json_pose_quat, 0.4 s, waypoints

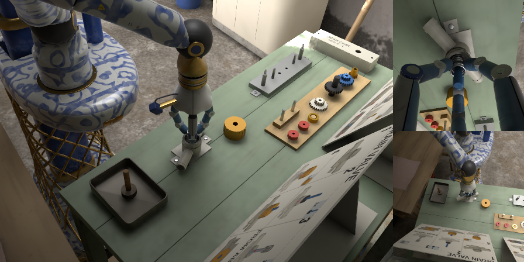R 447 132 68, 0 2 -100, -80 60 1, 19, tips 0 -18 146, 15 9 146, -15 8 147. Camera 937 -275 717, -53 46 -71, 63 78 3
{"arm": {"position": [0.447, 0.132, 0.068], "rotation": [0.004, -0.445, 0.896, 0.007], "gripper": 0.019, "thumb": [0.000, -0.018, 0.146], "index": [0.015, 0.009, 0.146], "middle": [-0.015, 0.008, 0.147]}}

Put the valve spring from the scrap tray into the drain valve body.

{"arm": {"position": [0.447, 0.133, 0.061], "rotation": [0.005, -0.441, 0.897, 0.007], "gripper": 0.023, "thumb": [0.000, -0.021, 0.146], "index": [0.017, 0.010, 0.147], "middle": [-0.017, 0.010, 0.147]}}
